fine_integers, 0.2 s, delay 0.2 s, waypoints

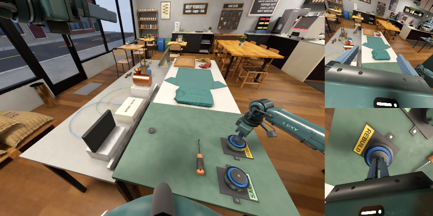R 479 -400 81, 0 1 -100, -60 80 1, 8. L 491 176 575, 87 -47 -17, -47 -88 1, 110. Base. Camera 116 0 570, 79 0 -62, 0 -100 0
47913,-39970,8058,-9883,29775,119,773,49075,17597,57490,21187,-5269,17871,11000,0,0,0

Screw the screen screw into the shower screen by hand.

47864,-40105,8087,-16187,26887,120,1773,49055,17589,57495,21187,-5270,17873,11000,-16,23,-1
